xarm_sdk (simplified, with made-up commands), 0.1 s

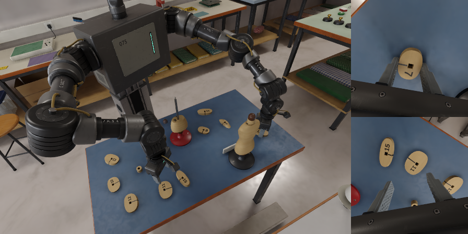R 480 -239 122, 0 0 -100, 34 -94 0, 67. L 639 302 12, 0 0 -100, 36 -93 0, 43. Base. Camera 834 -407 809, -56 44 -71, 70 71 -11
right.set_servo_cartesian([480.2, -238.6, 122.2, -179.7, 0.0, 19.7])
right.set_gripper_position(517)
left.set_servo_cartesian([639.3, 301.8, 12.4, -179.7, 0.2, 21.3])
left.set_gripper_position(331)
base.move(0.0, 0.0, 0.0)

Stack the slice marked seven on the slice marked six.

right.set_servo_cartesian([480.3, -238.5, 122.2, -179.8, 0.0, 19.7])
left.set_servo_cartesian([638.7, 301.1, 21.2, -179.7, 0.2, 21.3])
left.set_gripper_position(300)
base.move(0.1, 0.0, 0.0)
